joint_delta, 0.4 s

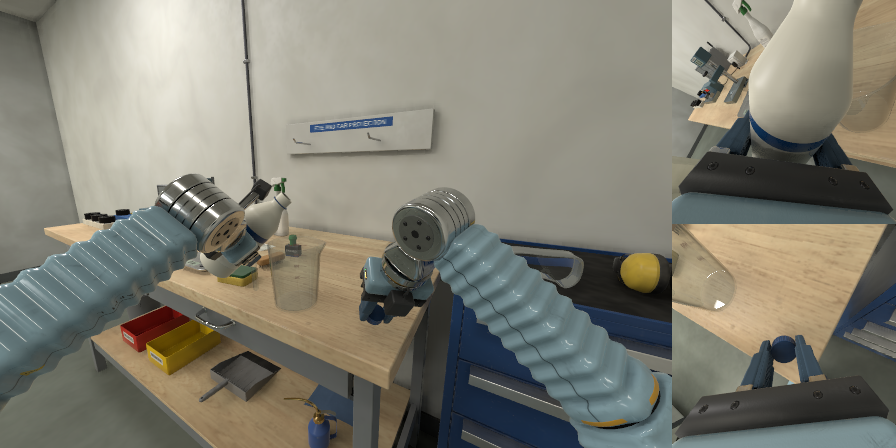R joints -26 53 86 52 -77 98 -139, 438 198 960, 34 43 -83, 58 -80 -17, 32. L joints -7 -25 2 92 118 -65 -10, 378 469 1059, 68 59 -44, 15 -69 -70, 72. Torso joints 251. Camera 52 50 1209, 84 50 -21, 51 -86 0

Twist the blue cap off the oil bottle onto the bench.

R522525497553474491528468 L531577485400475462491490
